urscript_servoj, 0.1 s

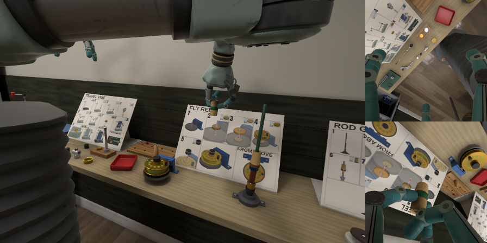R joints 102 50 -90 91 -107 86 77, 599 -249 299, 32 29 -90, -50 86 10, 26, tips 0 -24 135, -18 -10 95, -14 10 148. L joints 131 50 -90 108 -109 142 -81, 373 256 457, 0 0 -100, 0 -100 0, 142, tips 0 82 147, 71 -41 147, -71 -41 147. Torso joints 352. Base. Camera 102 -532 378, 75 62 -24, 65 -76 5
servoj([1.7755, 0.8722, -1.5756, 1.5824, -1.8666, 1.5057, 1.3478]) # right
rq_move(209) # right
set_thumb([0.000, -0.024, 0.135]) # right
set_index([-0.018, -0.010, 0.095]) # right
set_middle([-0.014, 0.010, 0.148]) # right
servoj([2.2787, 0.8728, -1.5727, 1.8867, -1.9101, 2.4757, -1.4076]) # left
rq_move(0) # left
set_thumb([0.000, 0.082, 0.147]) # left
set_index([0.071, -0.041, 0.147]) # left
set_middle([-0.071, -0.041, 0.147]) # left
set_torso([0.352])
set_base([0.000, 0.000, 0.0000])

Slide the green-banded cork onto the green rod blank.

servoj([1.8493, 0.9339, -1.5901, 1.4430, -1.8024, 1.6187, 1.0724]) # right
rq_move(213) # right
set_thumb([0.000, -0.023, 0.134]) # right
set_index([-0.018, -0.011, 0.095]) # right
set_middle([-0.012, 0.007, 0.147]) # right
set_base([0.000, 0.000, 0.0003])
